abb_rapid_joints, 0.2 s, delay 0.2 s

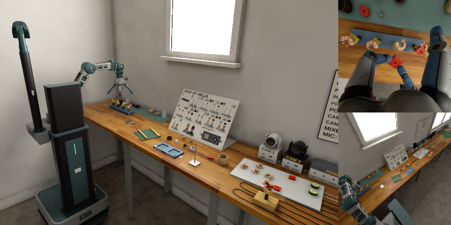R joints 74 20 29 70 1 81 122, 76 -605 1041, 0 0 -100, -80 60 0, 27, tips 0 -23 156, 112 0 148, 0 23 157, -117 0 145. Torso joints 586. Base. Camera -1651 532 1558, 65 -69 -33, -72 -69 2
MoveAbsJ [73.8,19.8,28.8,69.8,1.3,81.5,121.8], vmax, fine, tool0;
g_MoveTo 27.0;
Set_thumb [0.0,-22.9,156.4];
Set_index [111.9,0.0,147.5];
Set_middle [0.0,23.2,157.3];
Set_ring [-116.5,0.0,144.7];
Set_torso [586.1];
Set_base [0.0,0.0,0.0];

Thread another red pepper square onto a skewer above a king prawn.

MoveAbsJ [73.8,20.4,29.0,69.6,-1.7,81.3,124.5], vmax, fine, tool0;
g_MoveTo 12.1;
Set_thumb [0.0,-20.9,156.4];
Set_middle [0.0,19.5,156.4];
Set_ring [-116.6,0.0,145.0];
Set_base [0.2,0.0,0.0];
